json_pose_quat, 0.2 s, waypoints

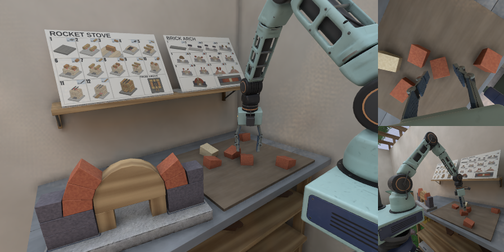R 500 -142 871, 12 -12 -99, -70 -72 0, 74. Base. Camera -68 524 1222, 81 -51 -27, -54 -84 -5
{"arm": {"position": [0.500, -0.142, 0.871], "rotation": [0.031, 0.924, -0.374, 0.078], "gripper": 0.074}, "base": [0.000, 0.000, 0.000]}

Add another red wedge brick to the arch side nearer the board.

{"arm": {"position": [0.503, -0.141, 0.858], "rotation": [0.031, 0.924, -0.374, 0.075]}}
